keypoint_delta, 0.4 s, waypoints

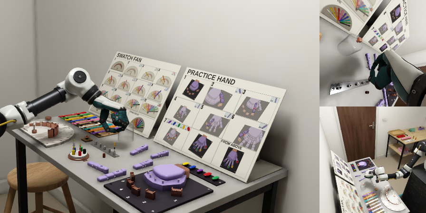R -119 450 1285, 21 94 -28, 97 -15 20, 0, tips 17 37 106, 19 51 107, 7 44 67, -10 41 60, -21 41 54. Base. Camera 509, 1 26 97, 100 -5 0

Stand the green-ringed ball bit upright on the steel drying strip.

R479510497536478467541475480t500502499i500497498m500500500r500500500l500500499 B500500500
